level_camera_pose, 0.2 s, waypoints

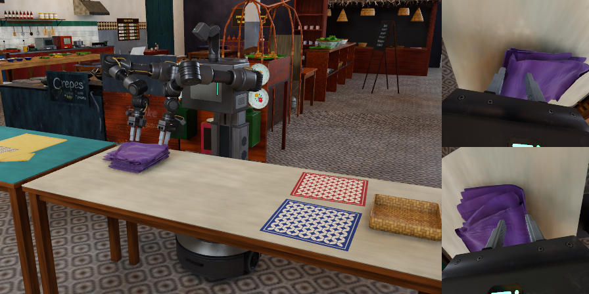R -476 608 2154, -16 96 -23, 39 28 88, 42. L -307 608 2073, -22 96 -19, -41 -27 -87, 42. Base. Camera 689, 0 29 96, 100 0 0
R381652789484596477539528588042 L423652768478596481459473413042 B500500500

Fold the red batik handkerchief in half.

R382640791488598483540521589042 L426640770480597488456480412042
